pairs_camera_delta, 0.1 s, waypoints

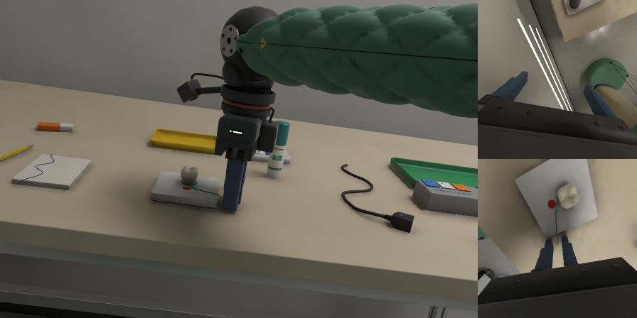R -9 53 634, -14 94 30, 17 -27 95, 18. L -720 -203 377, -14 94 30, 82 28 -50, 110. Camera 256, 14 -94 -30

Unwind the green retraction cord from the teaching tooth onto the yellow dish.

R: position x=+0 y=+0 z=+0 rotation rx=+0.2 ry=+0.0 rz=+0.0 grip=-18 | L: position x=+0 y=+0 z=+0 rotation rx=+0.1 ry=+0.0 rz=+0.0
